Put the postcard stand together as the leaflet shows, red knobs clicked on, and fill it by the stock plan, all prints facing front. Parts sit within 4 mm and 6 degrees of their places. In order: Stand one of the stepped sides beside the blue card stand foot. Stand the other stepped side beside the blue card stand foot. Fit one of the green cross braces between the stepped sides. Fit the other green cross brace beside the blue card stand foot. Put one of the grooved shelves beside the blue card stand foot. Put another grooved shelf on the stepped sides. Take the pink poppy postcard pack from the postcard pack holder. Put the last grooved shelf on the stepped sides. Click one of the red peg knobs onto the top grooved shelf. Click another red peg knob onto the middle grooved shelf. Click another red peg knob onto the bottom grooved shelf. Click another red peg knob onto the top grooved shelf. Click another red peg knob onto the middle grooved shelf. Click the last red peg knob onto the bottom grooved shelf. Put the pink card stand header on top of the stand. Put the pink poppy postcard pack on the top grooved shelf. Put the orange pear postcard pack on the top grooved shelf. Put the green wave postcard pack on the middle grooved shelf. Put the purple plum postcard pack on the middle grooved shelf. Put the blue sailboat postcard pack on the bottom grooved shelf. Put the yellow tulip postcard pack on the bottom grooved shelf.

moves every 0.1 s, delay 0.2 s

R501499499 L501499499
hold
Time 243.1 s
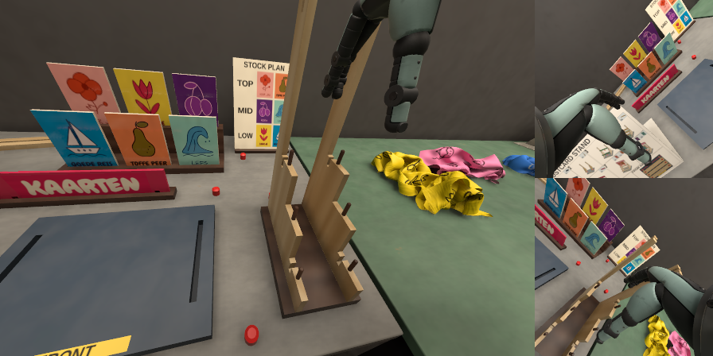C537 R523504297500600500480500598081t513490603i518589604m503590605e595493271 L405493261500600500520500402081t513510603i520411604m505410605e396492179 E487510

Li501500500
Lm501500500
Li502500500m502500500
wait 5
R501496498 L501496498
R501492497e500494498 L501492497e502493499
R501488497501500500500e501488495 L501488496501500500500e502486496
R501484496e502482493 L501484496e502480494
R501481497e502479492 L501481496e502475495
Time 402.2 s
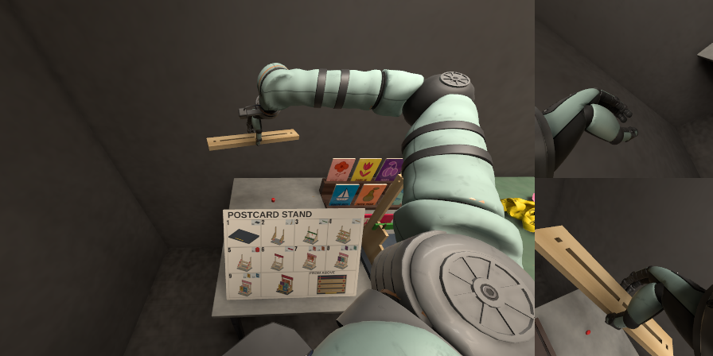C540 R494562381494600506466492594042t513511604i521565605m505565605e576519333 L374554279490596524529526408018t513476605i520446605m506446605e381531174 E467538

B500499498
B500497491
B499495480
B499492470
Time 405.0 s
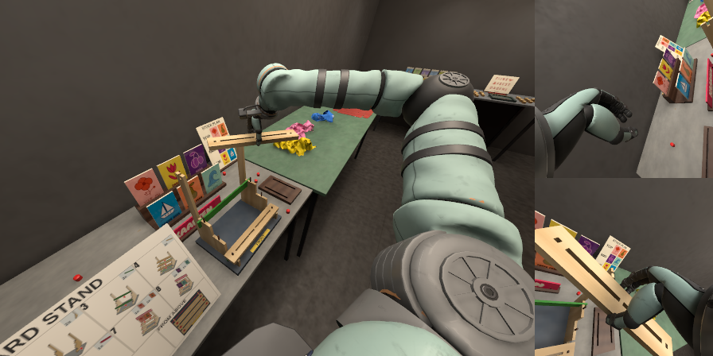C540 R494562381494600506466493594042t511511604i520565605m505565605e575519331 L374553279490597524529526408018t513476605i520446605m506446605e380531173 E467538

B494519462
B496511478
hold
hold
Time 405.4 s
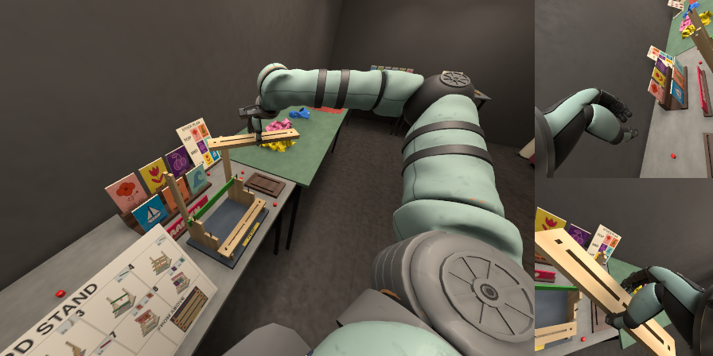C539 R494561382495600507466492594042t512511604i520565606m505565605e577519335 L374554280490596525530527408018t513476605i520446605m506446605e382531177 E467538

hold
hold
hold
hold
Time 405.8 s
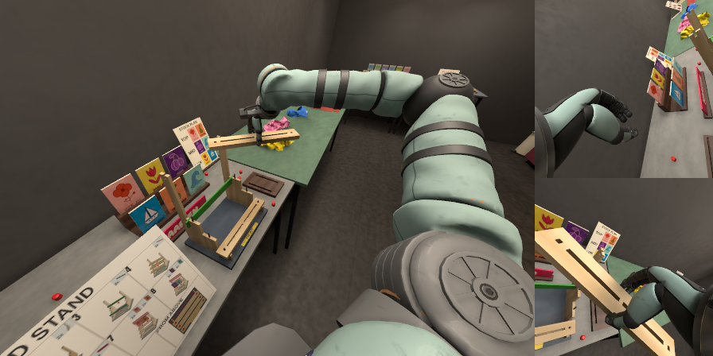C540 R494562381494600506466493594042t512511604i520565606m505565605e575519332 L374554279490597524529526408018t513476605i520446605m506446605e380531173 E467538

hold
hold
hold
R502497500500499500500
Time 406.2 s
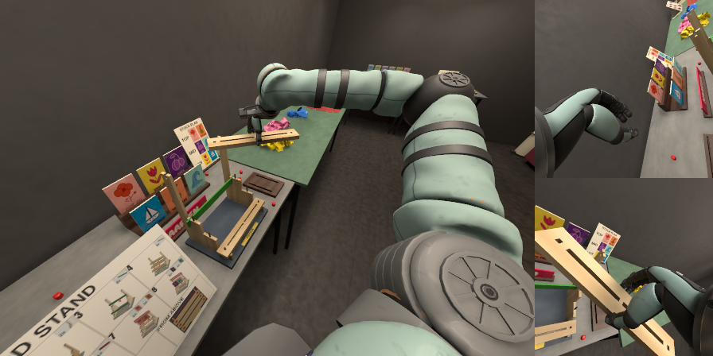C540 R494562382495600506466492594042t512511604i520565606m505565605e576519333 L374554279490596524529526408018t513476605i520446605m506446605e381531175 E467538

R500488498501495501500
R498481495503490502500
R493494489504486502500
R487515485504484502500t500510499
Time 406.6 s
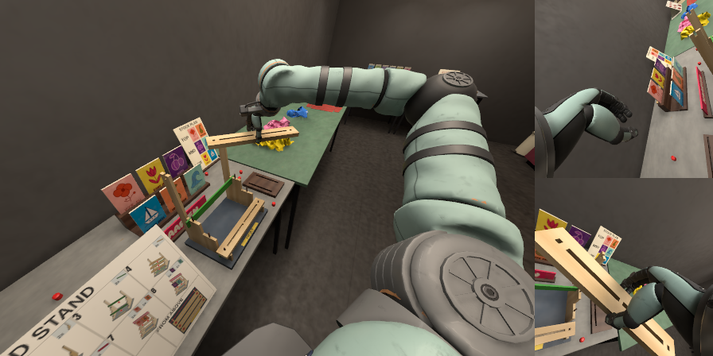C540 R493558381493599508459490590042t512511604i520565606m505565605e577518332 L374554279490597524529526408018t513476605i520446605m506446605e381531174 E467538

R485533485503484502500
R485544485503485502500
R485549485503486502500
R486549486503488502500
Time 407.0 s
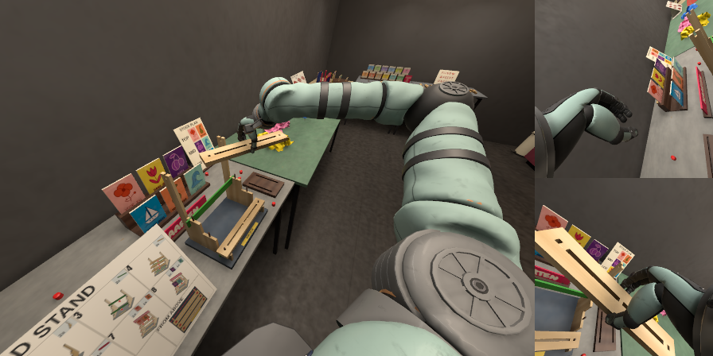C540 R486571375488599511439484577042t512511604i520565606m505565605e578524334 L374554279490596524529526408018t513476605i520446605m506446605e381531175 E467538

R486549486502489502500
R486550487502488502500e488525510
R486551488503488502500
R487550490503489502500
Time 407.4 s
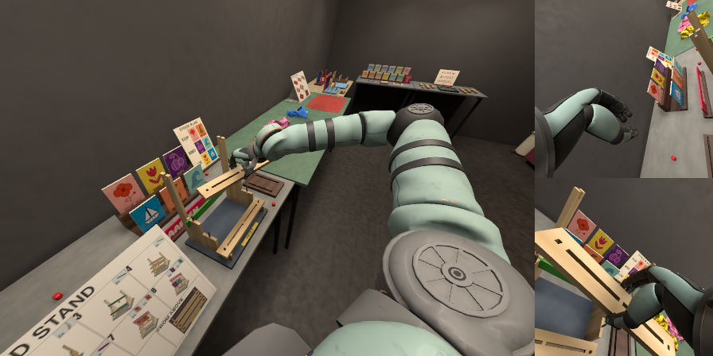C540 R479594369483598512426479564042t512511604i520565606m505565605e575535338 L374554279490596524529526408018t513476605i520446605m506446605e381531174 E467538

R488550494503489501500
R488547497503489501500
R491537499502491502500
R494525500501494501500
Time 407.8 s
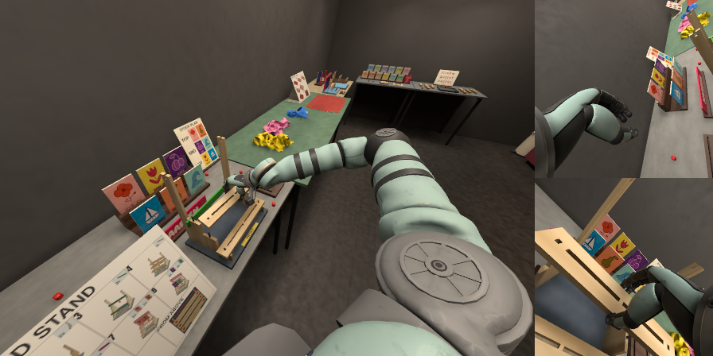C540 R473616366479597513416476549042t512511604i520565606m505565605e569551341 L374554279490596524529526408018t513476605i520446605m506446605e381531174 E467538

R498512500501497500500
hold
hold
hold
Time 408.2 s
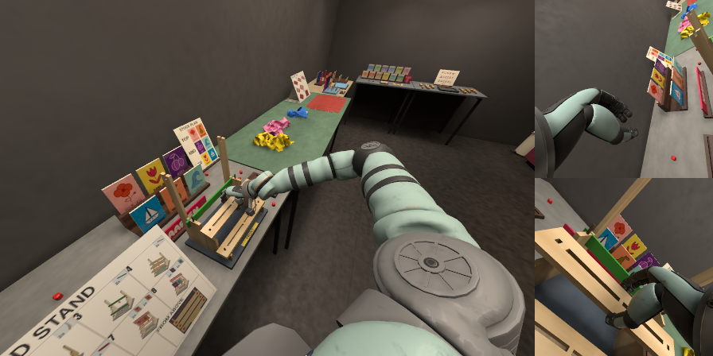C540 R471624366478597513414474543042t512511604i520565606m505565605e567556341 L374554279490596524529526408018t513476605i520446605m506446605e381531174 E467538

hold
R499502499499499502500
R498505499
R499504499499500501500
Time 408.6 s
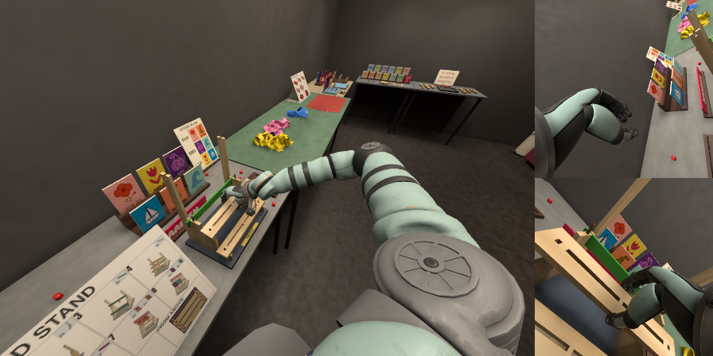C540 R471624367477596512414474543042t512511604i520565606m505565605e567557341 L374554279490596524529526408018t513476605i520446605m506446605e381531174 E467538

R500503499499500501500
R499501499
R498499500
R498499501
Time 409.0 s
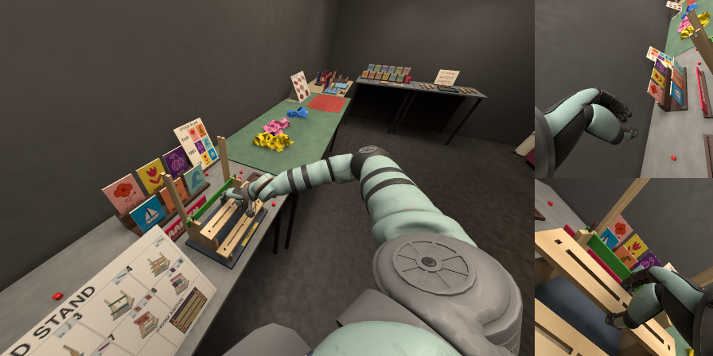C540 R470626366475596511414473543042t512511604i520565606m505565605e567559341 L374554279490596524529526408018t513476605i520446605m506446605e381531174 E467538

R498499501
R501499499
R503499498
R501499500
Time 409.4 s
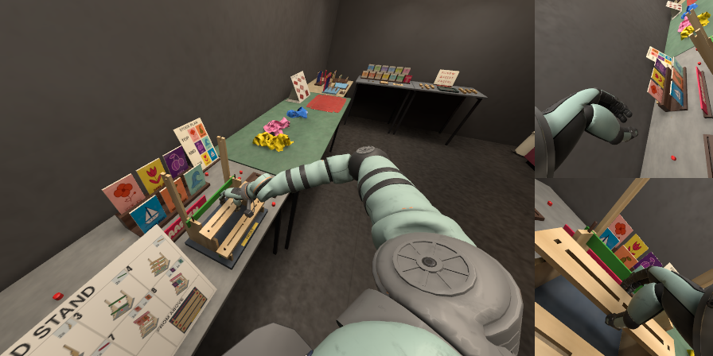C540 R469627367475596511414473543042t512510604i520564606m505565605e566559341 L374554279490596524529526408018t513476605i520446605m506446605e381531174 E467538

R499499501500500499500
R498499500497500493500
R498499499494500487500
R497499500493500485500e462457507
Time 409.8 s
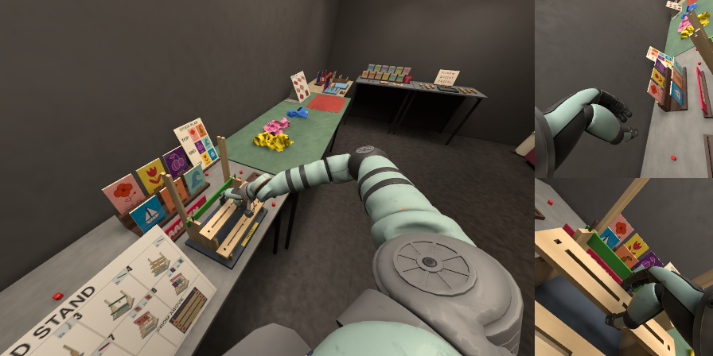C540 R469627367480598509413478544042t512510604i520564606m505565605e563556342 L374554279490596524529526408018t513476605i520446605m506446605e380531174 E467538

R497498501493500486500
R499497501496500491500
hold
hold
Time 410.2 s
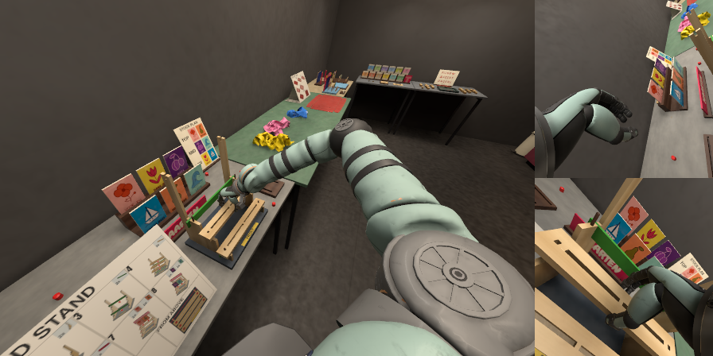C540 R469628367498600500410499545042t512510604i520564606m505565605e549541344 L374554279490597524529526408018t513476605i520446605m506446605e381531174 E467538

hold
R501503500
R501507500
R501508499
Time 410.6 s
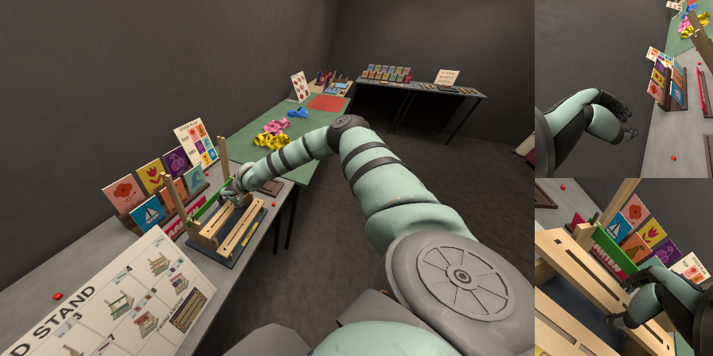C540 R468628367499600500410499545042t512510604i520564606m505565605e548541344 L374554279490596524529526408018t513476605i520446605m506446605e381531174 E467538

R500507498
R501505499
R501502499
hold
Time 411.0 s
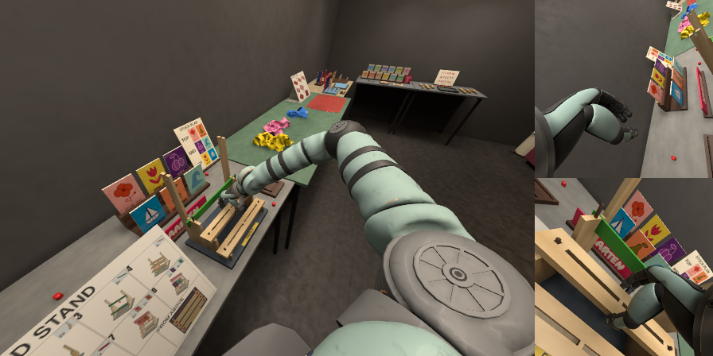C540 R469632367499600500410499545042t512510604i520564606m505565605e548544344 L374554279490596524529526408018t513476605i520446605m506446605e381531174 E467538

R501499499
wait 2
Rt500506500i500498500m500498500
Rt501500500i500499500m500499500
Rt500499500i500501500m500501500
Rt500498500i500502500m500502500
Rt500498500i500503500m500503500
Rt500497500i500503500m500503500
Rt500494500i500509500m500507500
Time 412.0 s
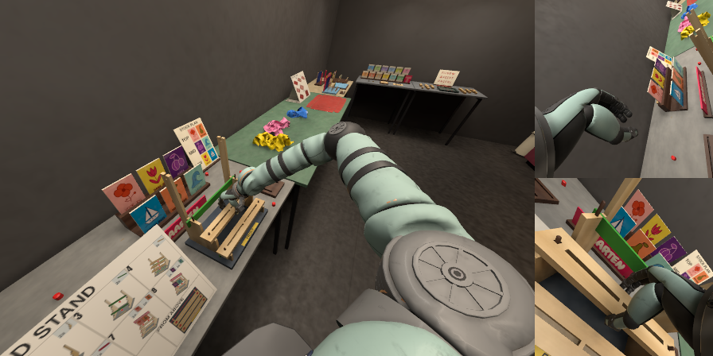C540 R469632367499600500410499545047t512507604i520567606m505567605e548545344 L374554279490596524529526408018t513476605i520446605m506446605e381531174 E467538

Rt500496500m500507500
Rt501498500i500505499
hold
R501493499
R501483499
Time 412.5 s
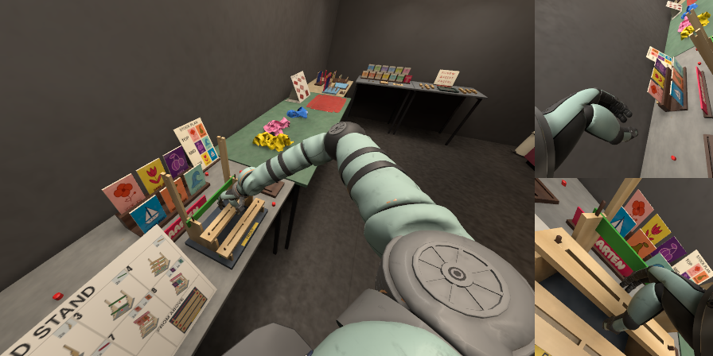C540 R469632367499600500410499545058t512504604i520574605m505574605e548545344 L374554279490596524529526408018t513476605i520446605m506446605e381531174 E467538

R501475499
R502472499
R501469499
R501465499e500471495
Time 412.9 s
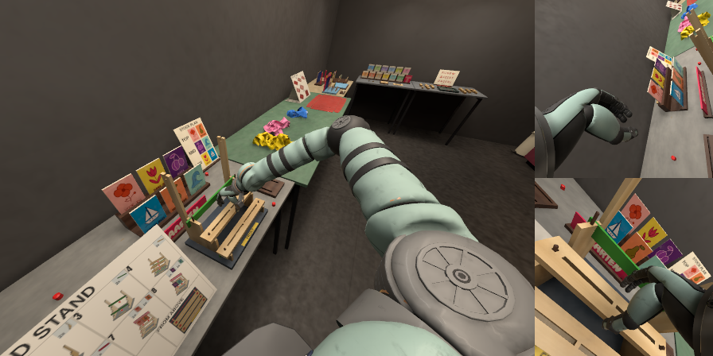C540 R469625367499600500410499545058t513504604i520574605m505574605e550538344 L374554279490596524529526408018t513476605i520446605m506446605e381531174 E467538

R501470499e501475495
R501482499
R501492499
hold
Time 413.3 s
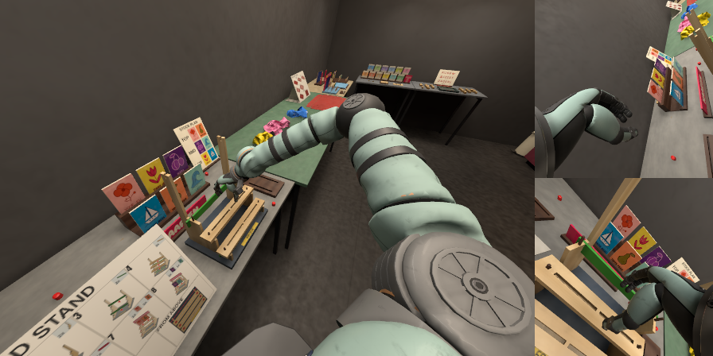C540 R469611367498600500410499544058t513504604i520574605m505575605e551528342 L374553279490596524529526408018t513476605i520446605m506446605e381531174 E467538

hold
B500500501
B503495508
R501498499 B508487520
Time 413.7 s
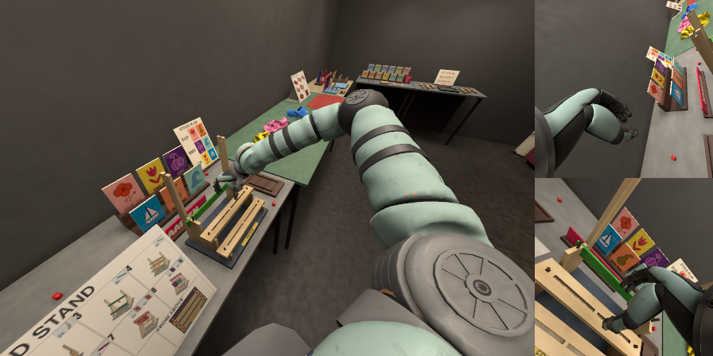C540 R469611367499600500410499545058t513504604i520574605m505575605e551528342 L374553279490596524529526408018t513476605i520446605m506446605e381531174 E467538

B514479535
B519471548
B524464558
B528460565
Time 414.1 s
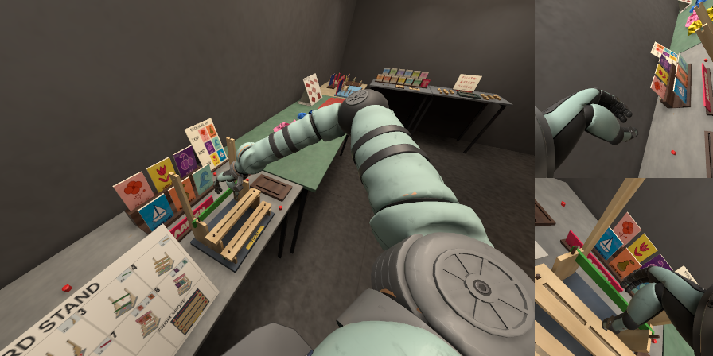C539 R469610368499600500410499545058t513504604i520574605m505575605e552528344 L374554280490596525530527408018t513476605i520446605m506446605e381531177 E467538

B529458569
B529458570
B529459568
B527462563
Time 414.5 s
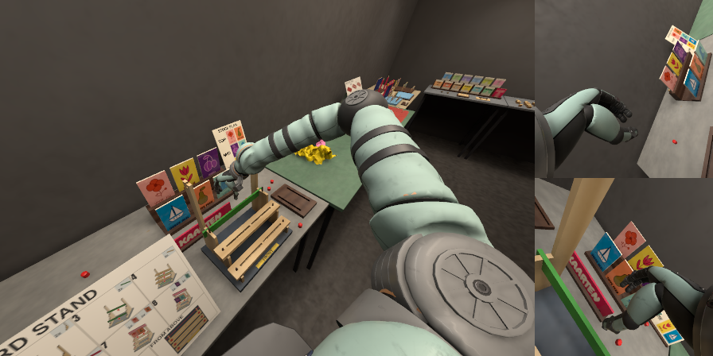C540 R468611367498600500410499544058t513504604i520574605m505575605e550528342 L374553279490597524529526408018t513476605i520446605m506446605e380531174 E467538

B523467555
B518474544
B512482531
B506490516
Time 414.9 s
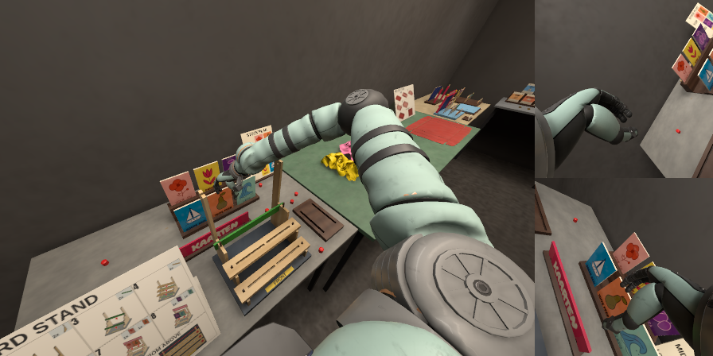C540 R468611367498600499410499545058t513504604i520574605m505575605e550527340 L374553279490597524529526408018t513476605i520446605m506446605e380530173 E467538

hold
hold
hold
hold
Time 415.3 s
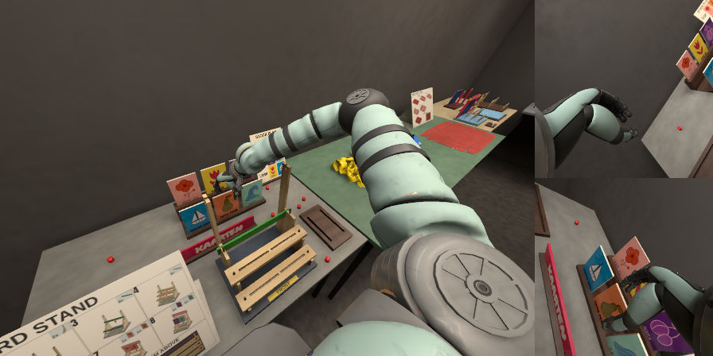C540 R469610367499600500410499544058t513504604i520574605m505575605e551527342 L374553279490596524529526408018t513476605i520446605m506446605e381530174 E467538

hold
hold
hold
hold
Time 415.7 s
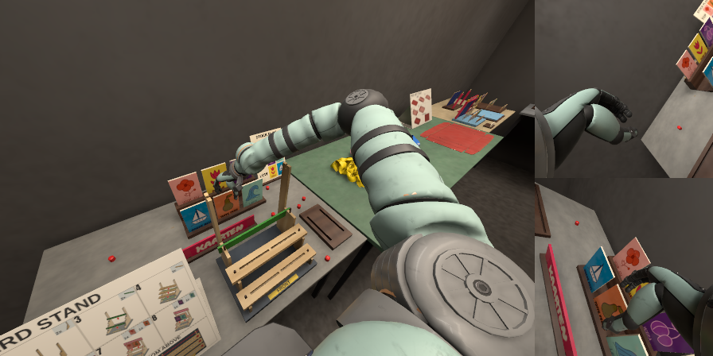C540 R469611367499600500410499544058t513504604i520574605m505575605e551527342 L374554279490597524529526408018t513476605i520446605m506446605e381531174 E467538

hold
hold
R498486500501503501500t500506500i500493500m500494500
R493473502501506502500t500512500i500488500m500489500
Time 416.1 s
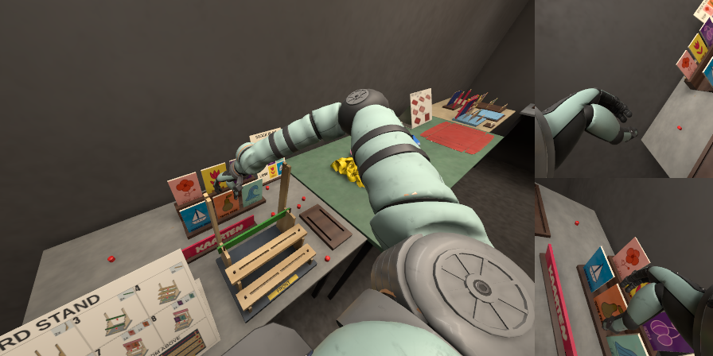C540 R469611367499600500410499545058t513504604i520574605m505575605e551527342 L374553279490596524529526408018t513476605i520446605m506446605e381531174 E467538

R484468506502509502500t500512500i500487500m500488500
R473468509503511502500t500511500i500488500m500488500
R464473512503512503500t500510500i500490500m500489500
R459480514502511503500t500509500i500496500m500495500
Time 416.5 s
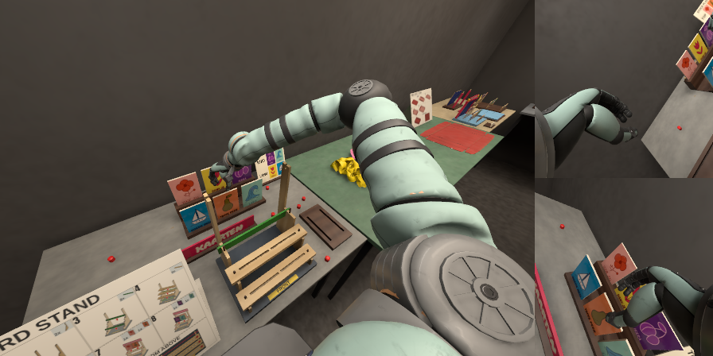C540 R461598370496600503417495556034t513515605i520561605m505562605e546522340 L374553279490596524529526408018t513476605i520446605m506446605e381531174 E467538

R457485515503510503500t500503500i500497500m500496500
R456489516503511502500t500503500e454506492
R456494516503511503500t500502499i500498500m500498499e451510489
R458501516503511503500t500502500i500499500m500499500
